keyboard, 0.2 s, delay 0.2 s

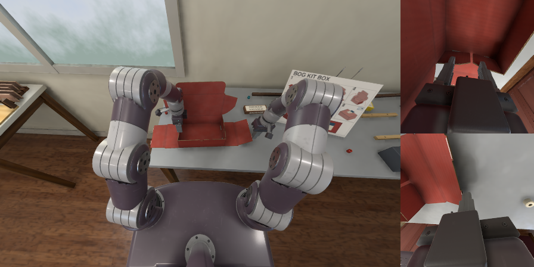R 301 665 417, -14 99 -1, 99 14 3, 0. L -114 629 462, -1 100 3, 4 3 -100, 57. Base. Head 0 57. Camera 713, 0 84 54, 100 0 0

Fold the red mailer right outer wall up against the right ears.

R> a26 r5 s1 j6 L> x1
